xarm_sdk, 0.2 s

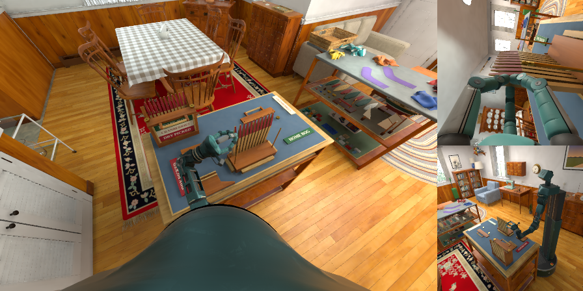R 530 -61 1070, 52 -86 1, 33 18 -93, 7, tips 0 -9 150, 6 4 151, -16 9 152. Base. Camera 103 1 1583, 59 1 -81, 1 -100 0
arm.set_servo_cartesian([530.0, -61.4, 1069.7, -89.2, 22.1, -148.6])
arm.set_gripper_position(40)
arm.move_thumb(0.0, -9.3, 149.7)
arm.move_index(6.4, 3.7, 151.2)
arm.move_middle(-16.3, 9.4, 152.2)
base.move(0.0, 0.0, 0.0)

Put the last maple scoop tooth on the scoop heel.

arm.set_servo_cartesian([530.1, -61.4, 1069.8, -89.2, 22.1, -148.6])
arm.set_gripper_position(115)
arm.move_thumb(0.0, -19.9, 152.2)
arm.move_index(17.0, 9.8, 152.2)
arm.move_middle(-17.3, 9.9, 151.7)
